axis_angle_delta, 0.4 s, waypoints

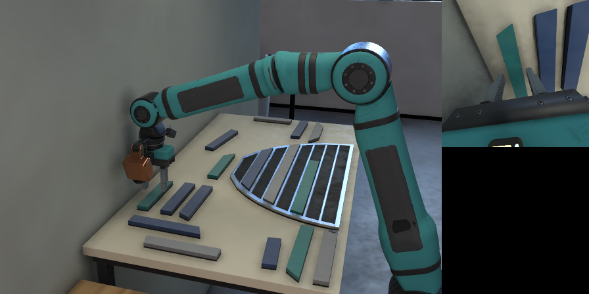R 781 62 837, 0 0 -100, -99 -13 0, 46. Camera 70 1096 1449, 41 -84 -37, -90 -44 -1

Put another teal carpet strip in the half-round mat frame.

position: 0.1 -0.1 -1.6
